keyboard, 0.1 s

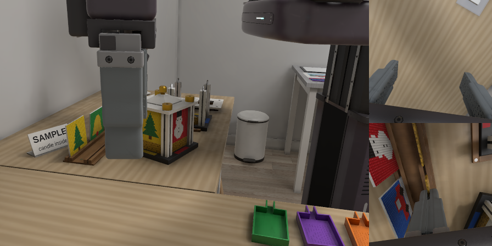R -147 253 874, -1 100 0, 98 1 -19, 2. L -48 99 293, 0 100 0, 8 0 -100, 94. Base. Camera 314, 1 32 95, 100 -3 0

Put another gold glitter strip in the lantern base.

R> d10 r17 w7 x2
